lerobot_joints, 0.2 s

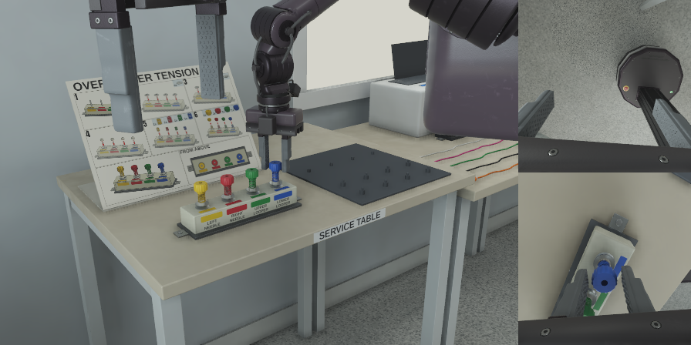R joints 106 39 -128 102 -61 7 -119, 469 -207 944, 0 0 -100, -100 0 0, 36. L joints 28 137 -10 131 -78 46 119, 286 393 1220, 0 0 -100, 0 -100 0, 110. Torso joints 808. Base. Camera 37 742 1308, 42 -84 -34, -90 -43 -3
{"right_j1.pos": 106.2, "right_j2.pos": 39.1, "right_j3.pos": -127.7, "right_j4.pos": 102.4, "right_j5.pos": -61.1, "right_j6.pos": 6.6, "right_j7.pos": -119.3, "right_grip.pos": 33, "left_j1.pos": 28.4, "left_j2.pos": 137.0, "left_j3.pos": -10.2, "left_j4.pos": 130.6, "left_j5.pos": -77.8, "left_j6.pos": 46.4, "left_j7.pos": 119.3, "left_grip.pos": 100, "t1.pos": 807.9, "forward.pos": 0.0, "left.pos": 0.0, "turn_left.pos": 0.0}

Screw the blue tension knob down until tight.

{"right_j1.pos": 106.0, "right_j2.pos": 39.0, "right_j3.pos": -127.7, "right_j4.pos": 102.3, "right_j5.pos": -61.0, "right_j6.pos": 6.3, "right_j7.pos": -148.2, "right_grip.pos": 33, "left_j1.pos": 28.4, "left_j2.pos": 136.9, "left_j3.pos": -10.3, "left_j4.pos": 130.7, "left_j5.pos": -77.7, "left_j6.pos": 46.3, "left_j7.pos": 119.4, "left_grip.pos": 100, "t1.pos": 808.7, "forward.pos": 0.1, "left.pos": 0.0, "turn_left.pos": 0.0}
